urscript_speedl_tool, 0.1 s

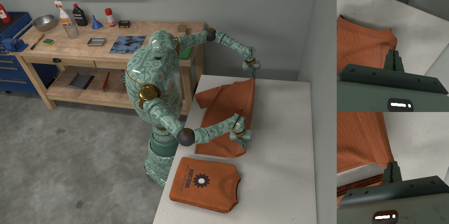R 240 1365 1001, 23 97 -6, 93 -23 -27, 4. L 414 1364 1595, 23 97 -6, 93 -24 -28, 4. Base. Camera 1486, -10 71 70, 99 14 0

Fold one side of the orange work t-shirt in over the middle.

speedl(in_tool([0.002, 0.069, 0.127, -0.14, -0.01, -0.01]), a=5) # right
rq_move(253) # right
speedl(in_tool([-0.002, 0.069, 0.131, -0.15, 0.00, 0.00]), a=5) # left
rq_move(254) # left
set_base([0.000, 0.000, 0.00])
